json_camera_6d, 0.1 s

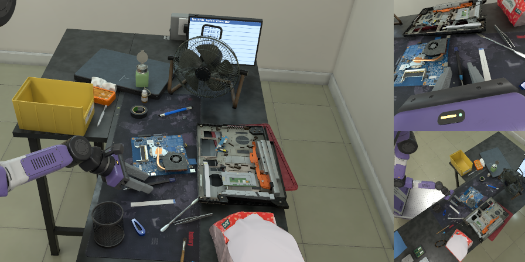R -157 158 1402, 68 39 62, 31 61 -73, 47. Camera 1020, 7 -78 -62
{"arm": {"position": [-0.157, 0.158, 1.402], "rotation": [0.665, -0.687, -0.294, 0.312, 0.613, -0.726], "gripper": 0.047}}

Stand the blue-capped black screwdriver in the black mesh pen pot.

{"arm": {"position": [-0.157, 0.159, 1.401], "rotation": [0.665, -0.687, -0.293, 0.311, 0.612, -0.727], "gripper": 0.044}}
